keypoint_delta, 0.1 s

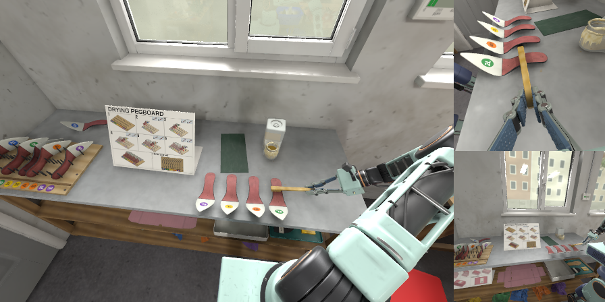R 365 718 404, -76 64 11, 7 -9 99, 13. Base. Head 6 49. Camera 763, 0 75 66, 100 0 0

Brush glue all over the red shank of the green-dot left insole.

R512501499500500504500500496 B500500500 E499500
